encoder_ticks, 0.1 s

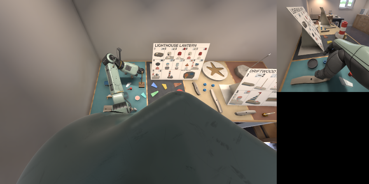R joints 32 27 83 -51 -109 127, 464 -458 95, 14 -53 -84, -97 -25 0, 52, tips 20 8 149, 19 105 150, 8 53 90, -13 48 80. Torso joints 667. Base. Head -48 63. Camera 73 -47 788, 31 -34 -89, -74 -67 0
2409,2351,2995,1464,812,3492,52,20,8,149,19,105,150,8,53,90,-13,48,80,667,0,0,2048,1502,2762

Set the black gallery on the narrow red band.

2427,2346,3002,1471,845,3462,50,20,9,149,19,103,150,8,53,90,-13,48,80,667,0,0,2048,1503,2762
